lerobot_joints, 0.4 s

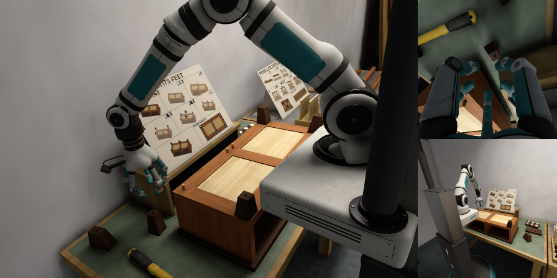R joints -27 38 97 -2 49 102, 546 246 922, -6 -6 -100, 30 -95 4, 57, tips 0 -36 147, 35 -11 147, 22 30 146, -21 29 147, -34 -11 146. Torso joints 714. Base. Camera -135 651 1457, 62 -63 -46, -75 -66 -11
{"j1.pos": -27.4, "j2.pos": 38.5, "j3.pos": 96.7, "j4.pos": -2.1, "j5.pos": 49.4, "j6.pos": 101.6, "grip.pos": 36, "thumb_x.pos": 0.0, "thumb_y.pos": -36.1, "thumb_z.pos": 146.6, "index_x.pos": 34.7, "index_y.pos": -11.1, "index_z.pos": 146.6, "middle_x.pos": 21.7, "middle_y.pos": 29.7, "middle_z.pos": 146.3, "ring_x.pos": -20.8, "ring_y.pos": 29.5, "ring_z.pos": 146.6, "little_x.pos": -34.3, "little_y.pos": -10.8, "little_z.pos": 146.3, "t1.pos": 714.4, "forward.pos": 0.0, "left.pos": 0.0, "turn_left.pos": 0.0}

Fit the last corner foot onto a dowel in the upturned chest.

{"j1.pos": -28.4, "j2.pos": 46.9, "j3.pos": 92.9, "j4.pos": -2.3, "j5.pos": 44.4, "j6.pos": 105.8, "grip.pos": 36, "thumb_x.pos": 0.0, "thumb_y.pos": -36.2, "thumb_z.pos": 146.6, "index_x.pos": 35.0, "index_y.pos": -11.3, "index_z.pos": 146.7, "middle_x.pos": 21.8, "middle_y.pos": 29.8, "middle_z.pos": 146.2, "ring_x.pos": -20.8, "ring_y.pos": 29.2, "ring_z.pos": 146.1, "little_x.pos": -34.5, "little_y.pos": -10.8, "little_z.pos": 146.2, "t1.pos": 714.4, "forward.pos": 0.0, "left.pos": 0.0, "turn_left.pos": 0.0}
